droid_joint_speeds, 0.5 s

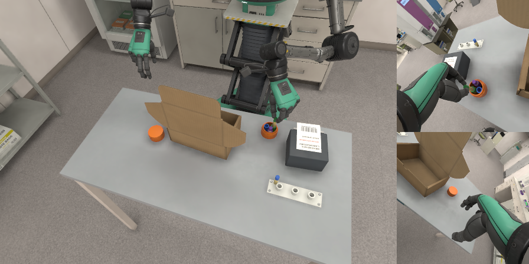R joints 27 64 -19 122 55 -71 24, 485 -263 167, 0 0 -100, 97 25 0, 73, tips 15 2 125, 24 91 125, 6 91 125, -10 40 66, -22 39 59. L joints 26 29 -31 115 -1 -108 77, 482 222 80, 0 -2 -100, -66 -75 1, 1, tips 16 -36 124, 16 -58 125, 7 -45 63, -10 -43 56, -22 -42 51. Torso joints 246. Base. Camera 1054 270 747, -50 -32 -80, -43 90 -9

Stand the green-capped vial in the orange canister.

[0.00, 0.00, 0.00, 0.00, 0.00, 0.00, 0.00, 0.24, 0.000, 0.000, 0.000, 0.000, 0.000, 0.000, 0.000, 0.000, 0.000, 0.000, 0.000, 0.000, 0.000, 0.000, 0.000, -0.04, 0.00, -0.01, -0.04, -0.02, 0.07, 0.02, 1.00, 0.000, 0.000, 0.000, 0.000, 0.000, 0.000, 0.000, 0.000, 0.000, 0.000, 0.000, 0.000, 0.000, 0.000, 0.000, 0.000, 0.000, 0.000, 0.000]
